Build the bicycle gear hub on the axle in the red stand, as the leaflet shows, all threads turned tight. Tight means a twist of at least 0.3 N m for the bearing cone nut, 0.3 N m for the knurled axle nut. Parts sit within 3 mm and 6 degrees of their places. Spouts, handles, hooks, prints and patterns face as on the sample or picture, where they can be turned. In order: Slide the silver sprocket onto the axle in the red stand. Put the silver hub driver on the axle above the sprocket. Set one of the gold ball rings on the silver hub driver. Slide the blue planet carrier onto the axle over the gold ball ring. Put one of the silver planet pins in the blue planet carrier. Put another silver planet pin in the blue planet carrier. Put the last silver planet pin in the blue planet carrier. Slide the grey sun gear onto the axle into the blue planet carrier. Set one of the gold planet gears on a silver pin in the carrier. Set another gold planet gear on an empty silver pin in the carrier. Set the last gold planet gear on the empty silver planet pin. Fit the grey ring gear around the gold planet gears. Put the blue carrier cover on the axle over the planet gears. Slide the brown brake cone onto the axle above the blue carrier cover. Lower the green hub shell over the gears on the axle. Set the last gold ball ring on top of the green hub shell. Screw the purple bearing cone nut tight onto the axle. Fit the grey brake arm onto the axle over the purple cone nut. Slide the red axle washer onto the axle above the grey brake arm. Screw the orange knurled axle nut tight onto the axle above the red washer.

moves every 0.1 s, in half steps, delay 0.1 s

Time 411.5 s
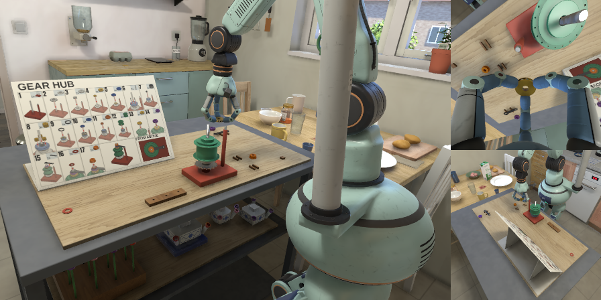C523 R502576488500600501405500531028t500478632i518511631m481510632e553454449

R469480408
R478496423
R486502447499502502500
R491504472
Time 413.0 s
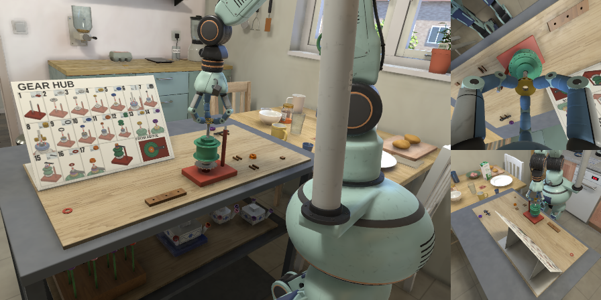C523 R495571466500600500405500532028t500477632i519511631m481510632e556451441

R500512500
R500514500
hold
R500502500
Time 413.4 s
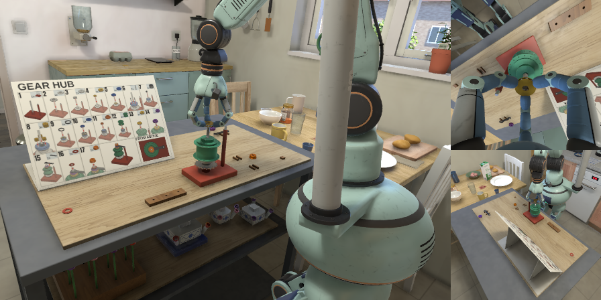C523 R495574466500600500405500532028t500477632i519510631m481510632e555452442

hold
hold
R500510500
R500522500
R500534500
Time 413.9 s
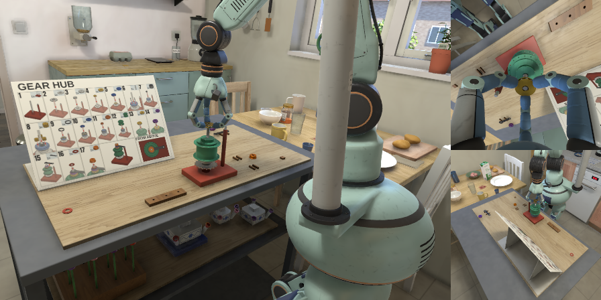C523 R495575466500600500405500532028t500477632i519510631m481510632e554452442

R500538500
R500532500
R500520500
R501510498
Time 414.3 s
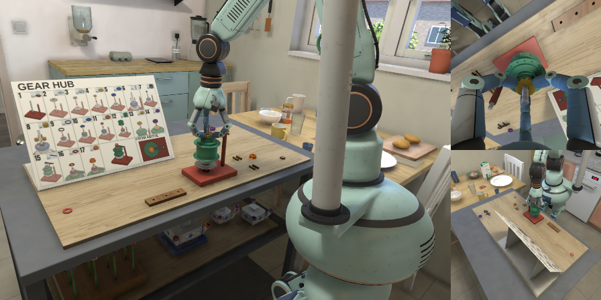C523 R495582466500600499405501532028t500477632i519510631m481510632e549454445

hold
hold
Rt500509494i488492492m513493492
Rt500503498i496497498m505498498
Rt500499500i501500500m499500500
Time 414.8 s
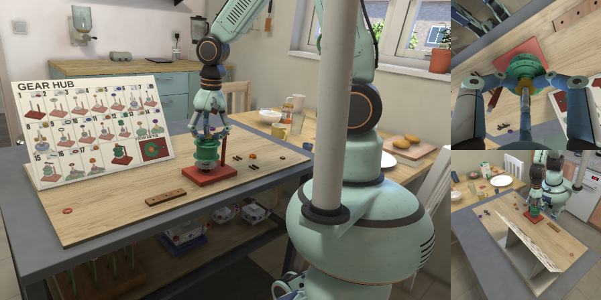C523 R495583466500600499405501532028t500477631i519510631m481510631e548454445

Rt500497500i503502500m497502500
Rt500495500i504502500m496502500
Rt500496500
hold
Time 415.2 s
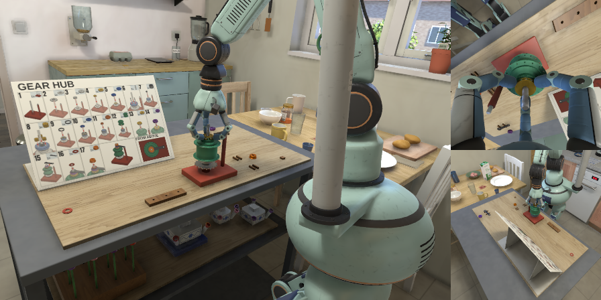C523 R495583466500600500405500532034t500474631i521511631m478511631e548454445

Ri502501501m498502501
Ri502501501
Rm497502502
Ri503501502
Ri502501501
Ri500501500
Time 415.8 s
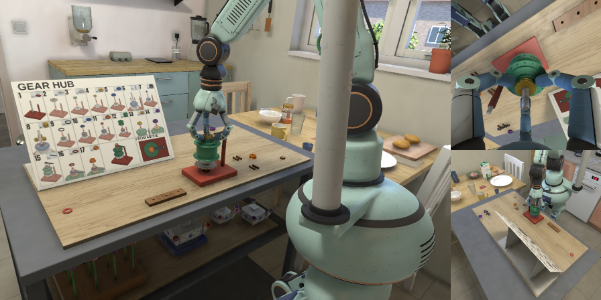C523 R496584466500600500405500532038t500472631i524513632m477512631e548454445

R499498502i499500499
R499488502
R500472500
R501450498t500500501i500500501
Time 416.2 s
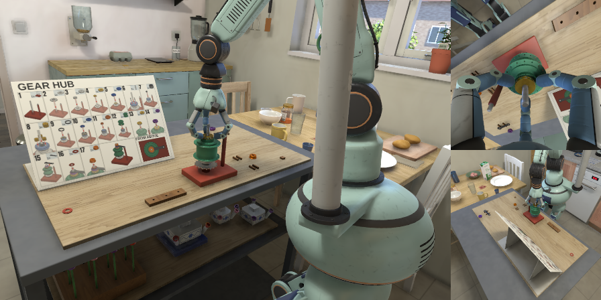C523 R495582466500600500405500532039t500472631i524513631m475513632e549454445

R500438503t500501501i500501501m501500500
R498450522500496500500
R493474546501492498500
R491500575501488498500
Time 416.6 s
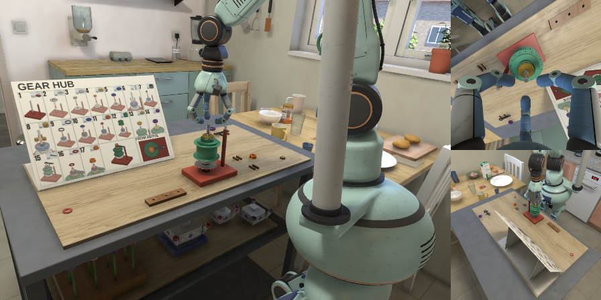C523 R495571469500600500405500530039t500473632i524514632m476514632e556451442

R490518595500486500500
R492528605500486500500
R494532609501484498500
R497532606503484500500
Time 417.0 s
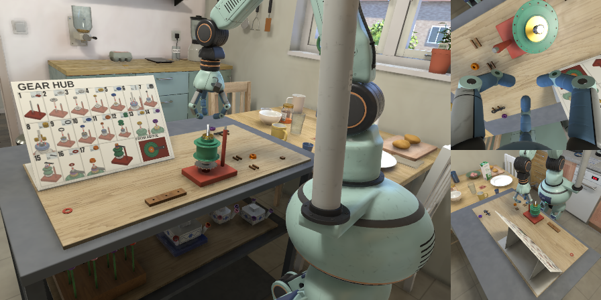C523 R493575489501600499402501520038t500473632i524514632m476513632e549455450

R500534605502486501500
R501534607502486501500
R501534607503484500500
R503534608503484500500
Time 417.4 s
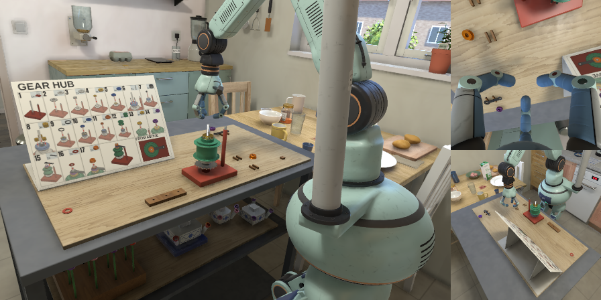C523 R493582512500600499400501509038t500473632i524514632m476513632e541463463

R504534606503486500500
R507534606503486500500
R507534606502484501500
R507534606502484501500
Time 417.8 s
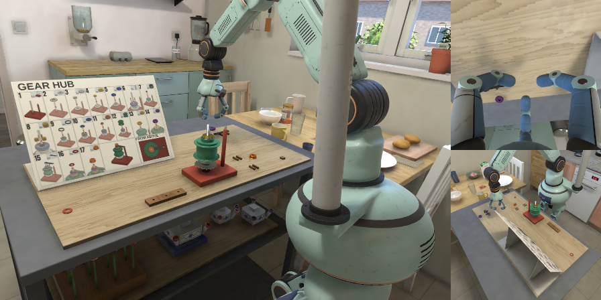C523 R494589536501600499400501498038t500473632i524514632m476513632e537474477

R508534604503484500500
R510534606503484500500
R510534606502486501500
R510532596502488501500
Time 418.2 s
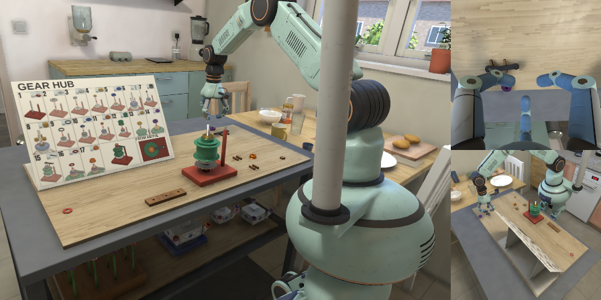C523 R496597559501600499401501486038t500473632i524514632m476513632e535490491

R509530584503488500500
R505524561503490500500
R504514537503494500500
R500506518
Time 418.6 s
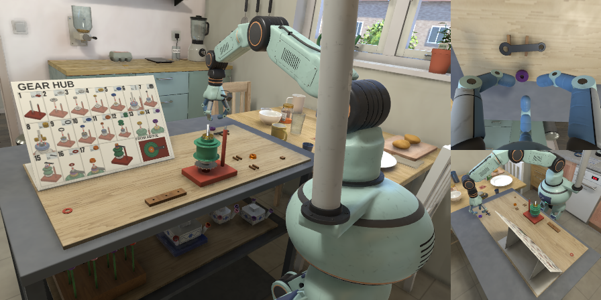C523 R498602575501600499402501478038t500473632i524514632m476513632e535508502

hold
R500500500500500500500
hold
hold
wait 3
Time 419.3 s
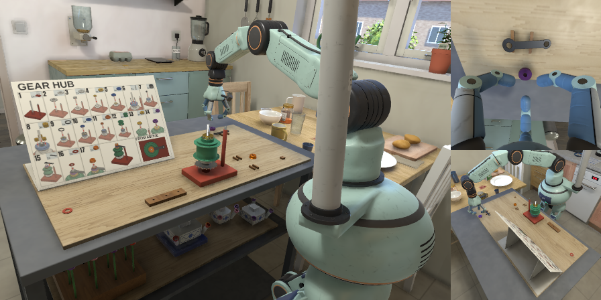C523 R498603576501600500403501477038t500473632i524514632m476513632e535511503

R499508502
R497518503
R498534506
R499546504500500503500
R499544502
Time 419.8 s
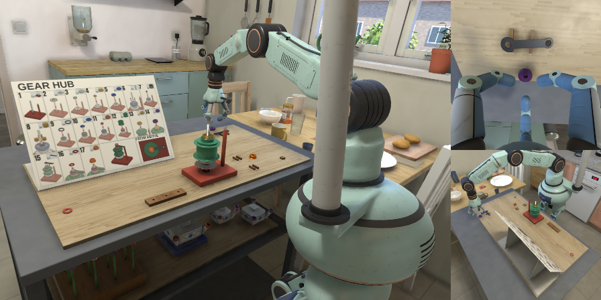C523 R497607577501600500403501477038t500473632i524514632m476513632e535514504

R500534500
R500524500
R499518502
hold
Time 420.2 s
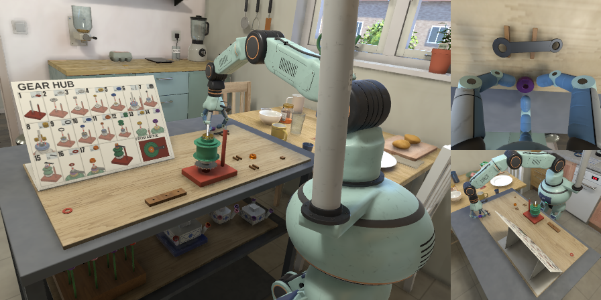C523 R497615577500600500403500477038t500473632i524514632m476513632e535518505

R500504500
hold
Rt500505500i496498500m504498500
hold
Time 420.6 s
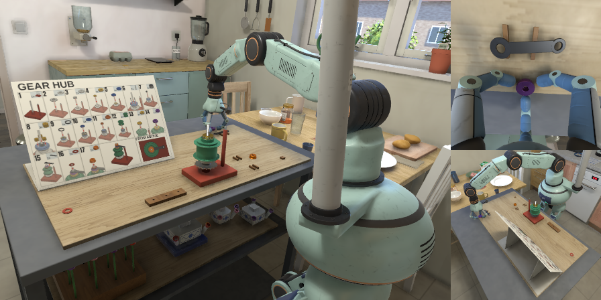C523 R497616577500600500403500477038t500473632i524514632m476513632e535519506

Ri496498500m504498500
Rt500503500i496497500m504498500
Ri496497500m504498500
Rt500503500m504498500
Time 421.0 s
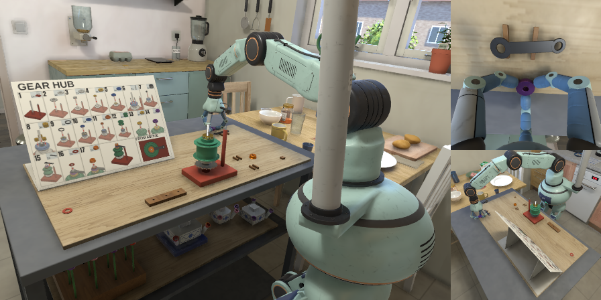C523 R497616577500600500403500477028t500478632i519511632m481511633e535519506

Rt500499500i499500500m501500500
Rt500502498i495497497m505497497
Rt500506496i490495494m510494493
Rt500509495i488493491m513493491
Ri489494492
Ri489494493m511494493
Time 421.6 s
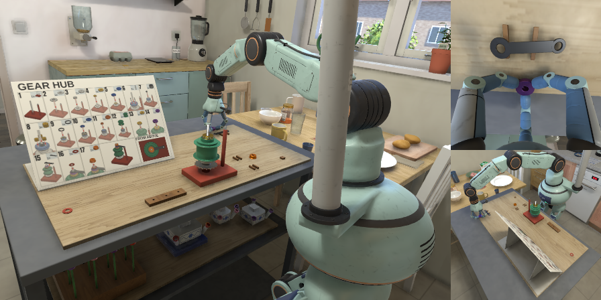C523 R497616577500600500403500477024t500479632i517509632m482510632e535519506

Rt500506497i491495495m509495495
Rt500504498i493496496m508496496
hold
R500492500
R501480498500498500500
R500468484500490500500
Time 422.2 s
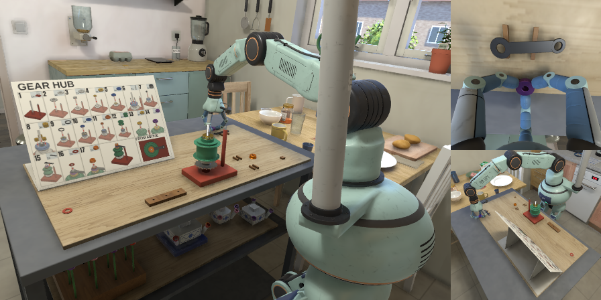C523 R497615577500600500403500477024t500479632i517509632m482510632e535519506

R500458459500480500500
R499454435500472500500
R499454419501466498500t500505497i492496495
R499456409500462497500t500506496i491496494m509495494
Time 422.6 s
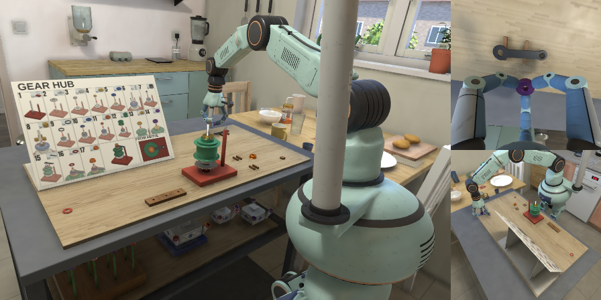C523 R497607569499600500407499464024t500479632i517509632m482510632e535505500

R500458408498462499500t500507496i489495493m511494493
R501460410498464499500
R499458409498464499500t500507496
R499460409498462499500
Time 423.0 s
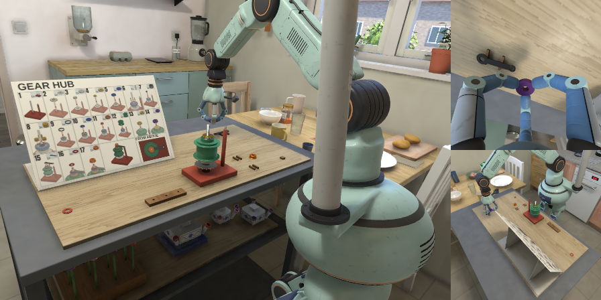C523 R497598549500600501420500440024t500479631i517509632m482510632e536485488

R498460408498462499500
R499462409498464499500
R499462409498464499500
R499462409498464499500
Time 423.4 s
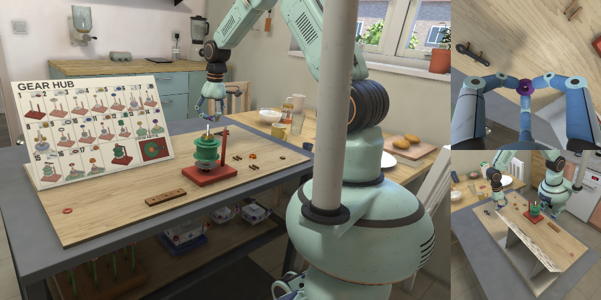C523 R497589529500600501441501420024t500479631i517509632m482510632e539471474

R499460406500462500500
R499462409499464502500
R499462406497462500500
R499464406498462499500
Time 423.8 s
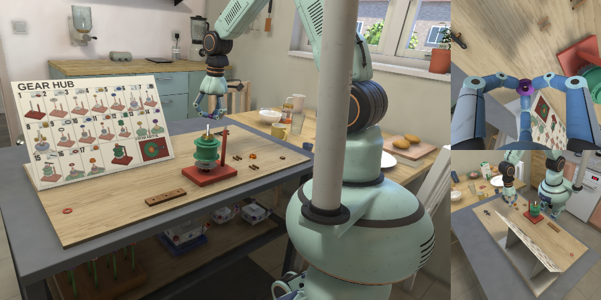C523 R497581509499600501465501406024t500479631i517509632m482510632e544461461

R496466407498464499500
R497468405498464499500
R497472405498464499500
R497478405498464499500
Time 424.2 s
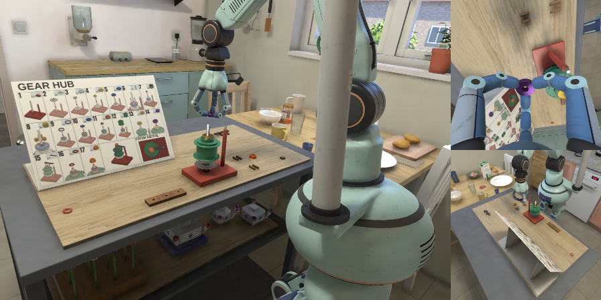C523 R497573488500600501492501400024t500479631i517509632m482510632e551454449

R495488408498464499500
R495496424497470500500
R496500448497480500500
R499502473497490500500
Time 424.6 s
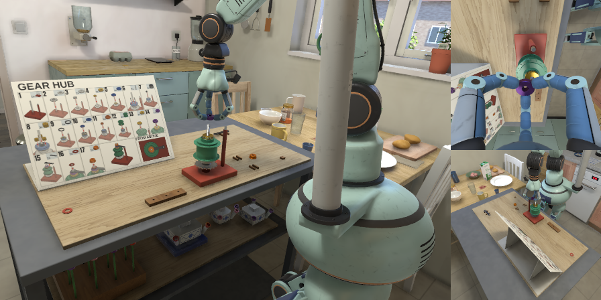C523 R496570469500600501518501402024t500479631i517509632m482510632e557451441

R499502492
hold
hold
R500500500
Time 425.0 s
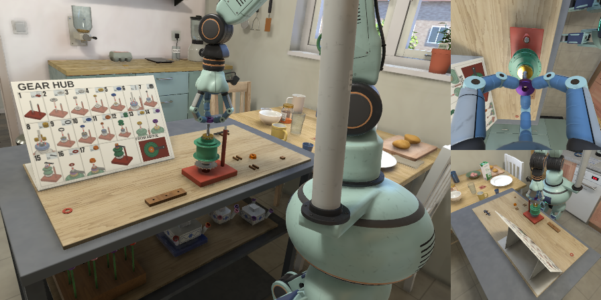C523 R496570466500600500523500403024t500479631i517509632m482510632e558451441

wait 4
R499502502
R499506502503500500500
R499508502
R500508500
